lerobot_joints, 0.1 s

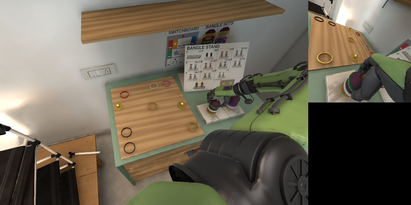R joints -56 86 63 41 66, 284 -608 110, 1 0 -100, 91 40 1, 55, tips 14 12 125, 21 82 125, 4 82 125, -13 77 122. Torso joints 782. Base. Head -37 53. Camera 109 -45 749, 48 -36 -80, -60 -80 0
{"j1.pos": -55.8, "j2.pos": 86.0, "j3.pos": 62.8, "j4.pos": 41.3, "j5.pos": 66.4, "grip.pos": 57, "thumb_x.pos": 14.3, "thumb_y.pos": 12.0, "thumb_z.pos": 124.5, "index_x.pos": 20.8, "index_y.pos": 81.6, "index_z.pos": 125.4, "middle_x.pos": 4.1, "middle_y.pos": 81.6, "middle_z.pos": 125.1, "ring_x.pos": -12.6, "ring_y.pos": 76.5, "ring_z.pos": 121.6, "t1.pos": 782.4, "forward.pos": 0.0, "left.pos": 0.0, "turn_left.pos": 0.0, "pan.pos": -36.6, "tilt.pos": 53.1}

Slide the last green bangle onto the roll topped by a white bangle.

{"j1.pos": -54.6, "j2.pos": 83.7, "j3.pos": 65.2, "j4.pos": 34.6, "j5.pos": 70.4, "grip.pos": 41, "thumb_x.pos": 15.0, "thumb_y.pos": 19.0, "thumb_z.pos": 124.3, "index_x.pos": 21.2, "index_y.pos": 76.1, "index_z.pos": 124.8, "middle_x.pos": 4.3, "middle_y.pos": 79.6, "middle_z.pos": 124.6, "ring_x.pos": -12.6, "ring_y.pos": 76.7, "ring_z.pos": 121.5, "t1.pos": 782.3, "forward.pos": 0.0, "left.pos": 0.0, "turn_left.pos": 0.0, "pan.pos": -36.5, "tilt.pos": 53.1}
